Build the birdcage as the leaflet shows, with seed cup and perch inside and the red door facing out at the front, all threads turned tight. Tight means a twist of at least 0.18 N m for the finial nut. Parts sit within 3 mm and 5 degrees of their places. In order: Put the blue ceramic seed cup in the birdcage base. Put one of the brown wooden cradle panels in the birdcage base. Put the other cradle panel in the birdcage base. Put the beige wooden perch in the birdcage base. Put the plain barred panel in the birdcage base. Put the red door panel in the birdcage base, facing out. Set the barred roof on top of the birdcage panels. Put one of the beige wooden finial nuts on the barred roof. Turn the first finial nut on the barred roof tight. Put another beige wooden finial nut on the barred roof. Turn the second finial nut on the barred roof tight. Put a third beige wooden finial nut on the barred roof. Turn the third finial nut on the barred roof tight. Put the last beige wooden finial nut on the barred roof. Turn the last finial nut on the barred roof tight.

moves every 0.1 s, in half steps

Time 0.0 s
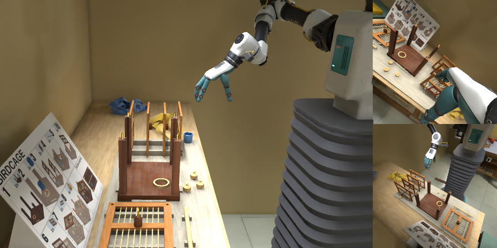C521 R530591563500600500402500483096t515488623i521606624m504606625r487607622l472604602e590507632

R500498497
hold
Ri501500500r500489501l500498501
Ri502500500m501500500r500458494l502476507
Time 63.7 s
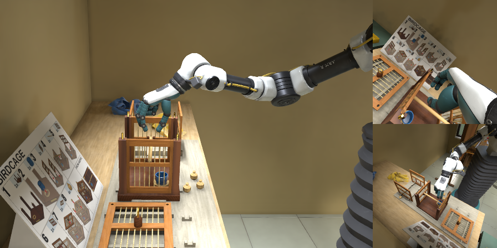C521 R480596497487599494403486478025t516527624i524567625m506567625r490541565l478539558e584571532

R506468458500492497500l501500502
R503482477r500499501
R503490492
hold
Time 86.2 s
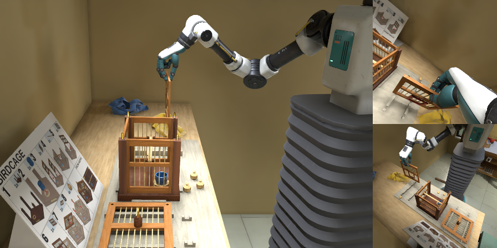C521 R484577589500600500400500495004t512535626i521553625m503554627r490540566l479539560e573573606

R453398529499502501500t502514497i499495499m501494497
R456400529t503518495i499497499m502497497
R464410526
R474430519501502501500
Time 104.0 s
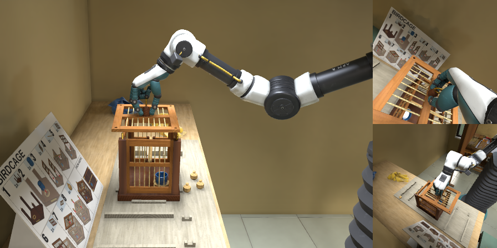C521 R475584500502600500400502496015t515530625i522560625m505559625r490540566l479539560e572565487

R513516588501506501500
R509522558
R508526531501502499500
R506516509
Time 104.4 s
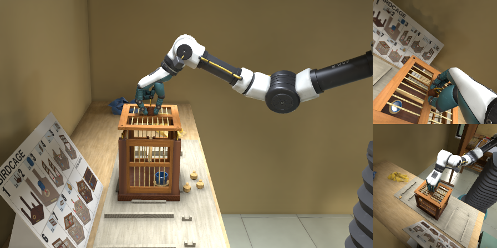C521 R477590513502600500400502499015t514530625i522560625m505559625r490540566l479539560e574563494

hold
hold
R504494499
hold
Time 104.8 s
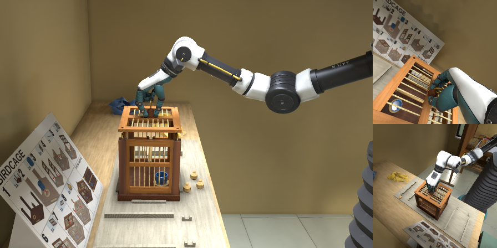C521 R477591513502600500400502499015t514530625i522560625m505559625r490540566l479539560e574564494

hold
R504500499501502501500
R506504500
R506504500
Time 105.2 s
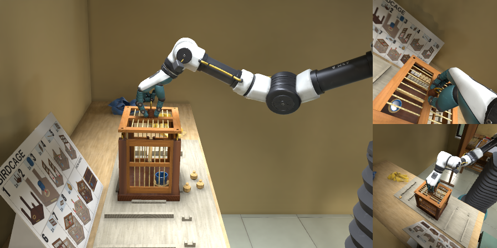C521 R477592514502600501400502500015t514530625i522560625m505559625r490540566l479539560e575564495

hold
hold
hold
R503496497499500501500
R503498497
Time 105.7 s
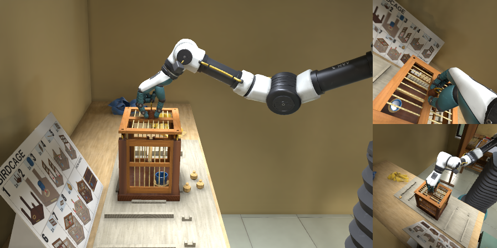C521 R477592514502600501400502500015t514530625i522560625m505559625r490540566l479539560e575565495

R503500497
R503502497
hold
hold
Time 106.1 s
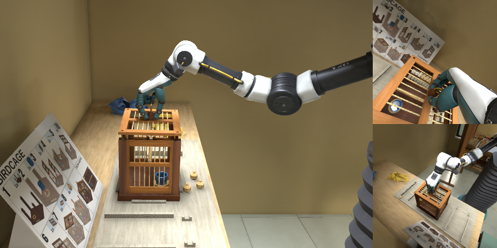C521 R477593514502600500400502500015t514530625i522560625m505559625r490540566l479539560e575565495

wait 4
R504494499
hold
hold
hold
R504504499
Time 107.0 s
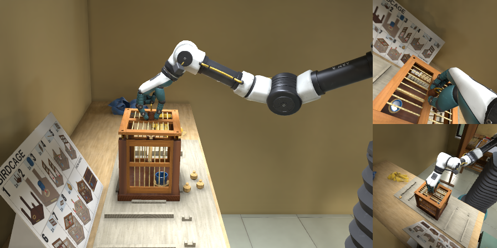C521 R477593514501600500400501500015t514530625i522560625m505559625r490540566l479539560e576565495

R503512497
R503516497
R503512497
R504506499
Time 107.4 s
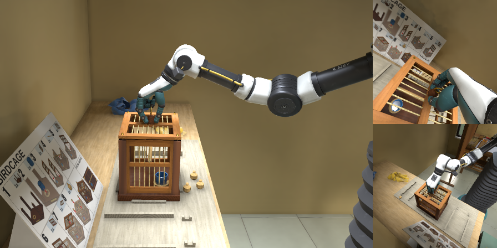C521 R477597514502600500400502500015t514530625i522560625m505559625r490540566l479539560e576566495

hold
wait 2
Rt500501500i499500500m499500500
R503494497500498500500t500501500i500499500m500499500
Rt500498500i500502500m500502500
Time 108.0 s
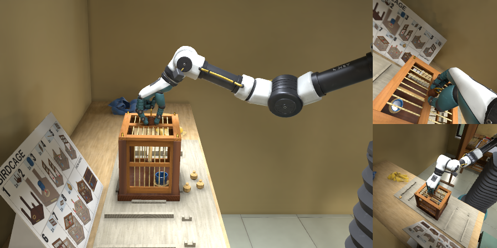C521 R477597514502600500400502500017t514529625i522561625m504560626r490540566l479539560e576566495

R504492499t500496500i500504500m500504500
R504472499t500490500i500511500m500513500
R504450499t501492500i501510500m501512500
R503430497t501496500m502508500
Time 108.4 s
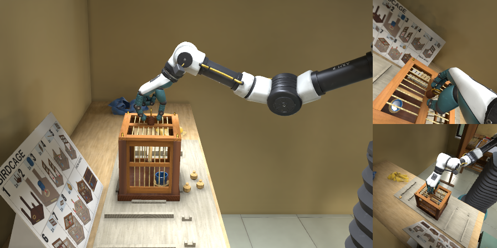C521 R477593514501600500400501499035t514521625i522570625m504571626r490540566l479539560e575565495

R506428494500502500500
R510434485501500499500i501501500
R516446476
R520464469501496499500
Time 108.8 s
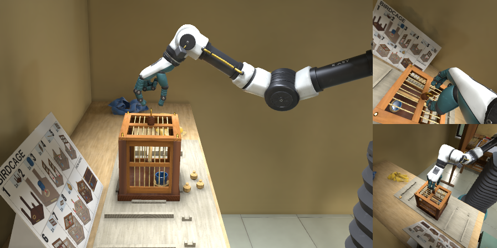C521 R479580511502600501400502499038t515520625i523573625m506573626r490540566l479539560e574562495

R527480468501496499500
R541496459503496497500
R559508448504496496500
R574526441504498493500
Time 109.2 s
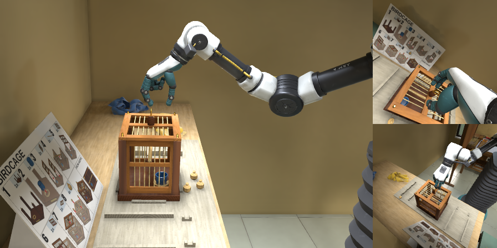C521 R486579504503600503400503497038t515520625i524573625m506573626r490540566l479539560e579568497

R578536446504498493500
R570536457
R553526468
R530514482500500497500
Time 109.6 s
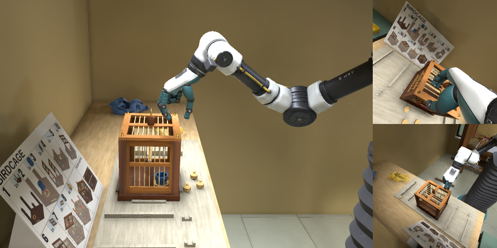C521 R500586495506600506400506496038t515520625i524573625m506573626r490540566l479539560e590576502

hold
hold
hold
hold
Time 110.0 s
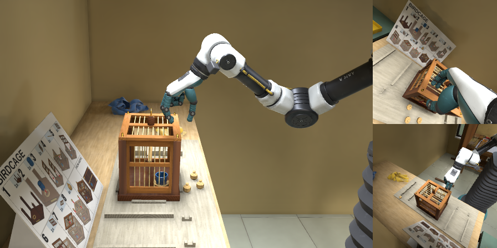C521 R501587494507600506400507496038t515520625i524573625m506573626r490540566l479539560e590577501

hold
R501496499
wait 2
B499499501
B497496502
